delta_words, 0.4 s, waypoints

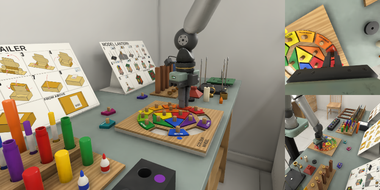R 143 223 611, 0 100 0, 79 0 62, 11. Base. Camera 1040, -1 29 96, 100 3 0

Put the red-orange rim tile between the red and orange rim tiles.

R right 0 open 17 B500500500
